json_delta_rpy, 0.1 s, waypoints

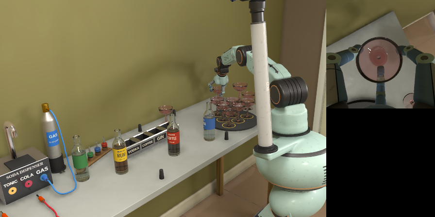R 721 -311 80, 39 -20 -90, -71 -68 -16, 65, tips 0 -50 146, 38 23 147, -24 14 147. Base. Camera -843 1147 776, 79 -51 -35, -56 -83 -6

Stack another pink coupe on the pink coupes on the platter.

{"arm": {"position": {"x": -0.5, "y": 0.1, "z": 0.3}, "rotation": {"roll": -0.3, "pitch": 0.2, "yaw": 0.0}, "grip": 0.35, "thumb": {"thumb_x": 0.0, "thumb_y": 3.5, "thumb_z": -1.3}, "index": {"index_x": -3.8, "index_y": -2.8, "index_z": -0.2}, "middle": {"middle_x": 4.9, "middle_y": -3.5, "middle_z": -1.5}}, "base": {"forward": 0.1, "left": 0.2, "turn_left": 0.0}}
